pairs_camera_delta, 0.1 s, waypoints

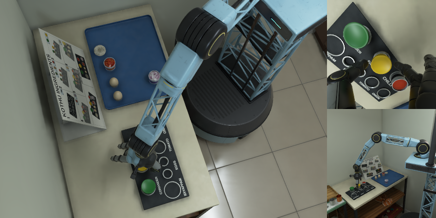R -91 228 1654, -7 39 92, -91 -39 9, 72, tips 0 -49 176, 30 115 165, 0 46 178, -30 112 167. Camera 1702, 6 -36 -93

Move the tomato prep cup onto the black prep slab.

position x=+1 y=-4 z=-11 rotation rx=+0.1 ry=-0.3 rz=+0.3 grip=-1 thumb thumb_x=+0 thumb_y=+0 thumb_z=+1 index index_x=+0 index_y=+11 index_z=-9 middle middle_x=+0 middle_y=+0 middle_z=+0 ring ring_x=+0 ring_y=+12 ring_z=-10
